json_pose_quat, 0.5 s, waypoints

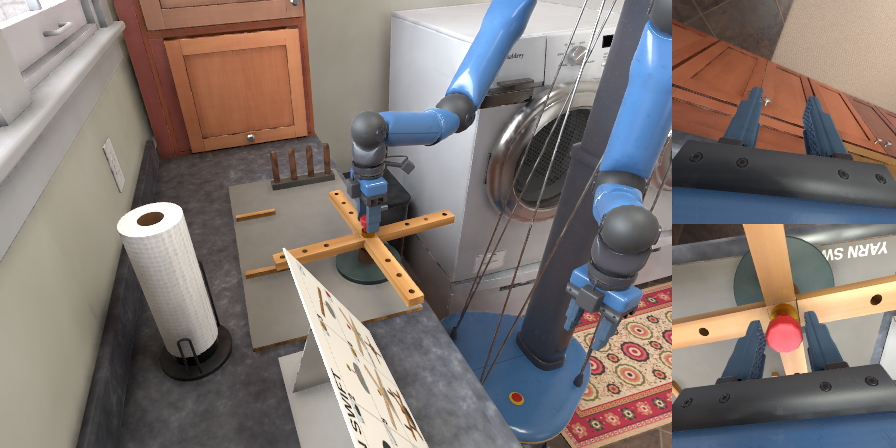R 581 38 136, 0 0 -100, -6 100 0, 44. L 301 421 70, 4 4 -100, -22 98 3, 45. Base. Camera 860 797 683, -21 -80 -56, -96 28 -4
{"right": {"position": [0.581, 0.038, 0.136], "rotation": [0.001, -0.028, 1.000, 0.001], "gripper": 0.044}, "left": {"position": [0.301, 0.421, 0.070], "rotation": [0.020, -0.110, 0.994, 0.015], "gripper": 0.045}, "base": [0.000, 0.000, 0.000]}

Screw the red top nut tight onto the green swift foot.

{"right": {"gripper": 0.035}}
